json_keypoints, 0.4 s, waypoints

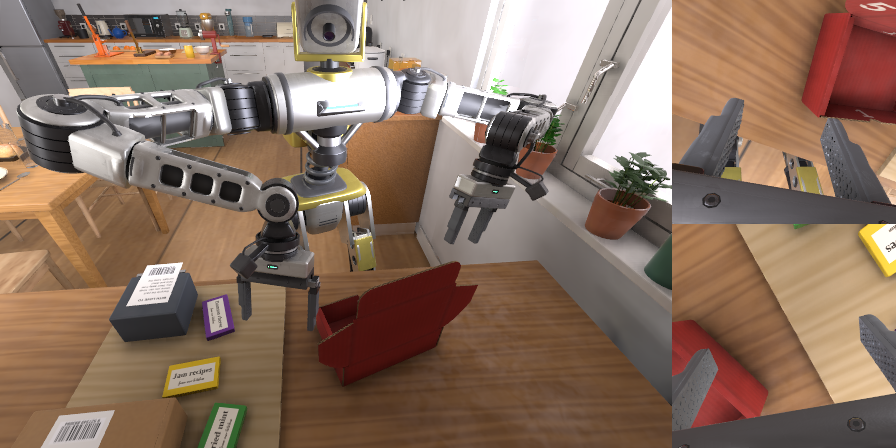R 396 -243 121, 28 -17 -95, -56 -83 -2, 108. L 401 142 184, 11 -28 -96, -1 -96 28, 60. Base. Camera 738 -285 564, -74 32 -59, 39 92 1
{"right": {"points": [362.5, -223.3, 234.6, 431.4, -190.5, 122.1, 359.6, -296.2, 119.9]}, "left": {"points": [388.0, 175.2, 299.1, 400.6, 103.9, 195.4, 401.4, 180.4, 173.5]}, "base": [0.0, 0.0, 0.000]}

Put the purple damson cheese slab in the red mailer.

{"right": {"points": [327.8, -262.0, 243.2, 395.0, -246.6, 126.1, 285.9, -313.1, 124.4]}, "left": {"points": [387.7, 174.3, 299.3, 399.4, 103.3, 195.3, 400.1, 179.8, 173.6]}, "base": [0.1, 0.0, 0.000]}
